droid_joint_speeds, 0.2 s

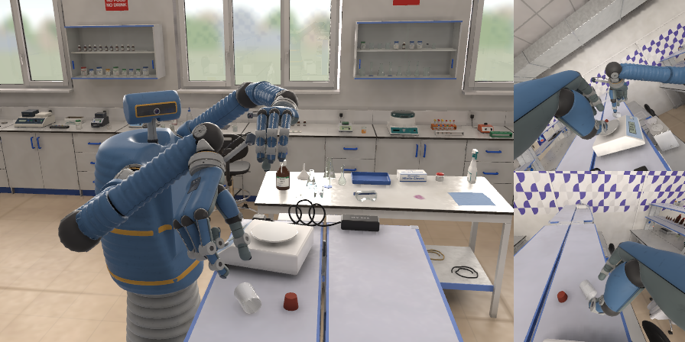R joints 150 85 66 99 47 117 -69, 504 -875 92, 46 -21 -86, -39 -92 1, 39, tips 27 29 198, 27 117 200, 11 70 119, -19 65 106. L joints 127 -9 77 61 11 -27 -61, 534 -488 211, -3 -67 -74, -1 74 -67, 31, tips 26 -47 198, 37 -103 200, 7 -104 200, -22 -104 194. Torso joints 605. Camera 703 -1832 619, -14 94 -31, 99 14 -2

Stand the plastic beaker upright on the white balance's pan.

[0.69, -0.16, -0.88, -0.08, 0.13, -0.02, 0.29, 0.79, 0.000, 0.000, -0.001, 0.002, 0.002, -0.001, -0.006, -0.001, 0.002, 0.000, -0.001, 0.003, 0.00, 0.00, 0.00, -0.01, 0.00, -0.01, 0.00, 0.80, 0.000, 0.000, 0.000, 0.000, 0.000, 0.000, 0.000, 0.000, 0.000, 0.000, 0.000, 0.000, -0.004]
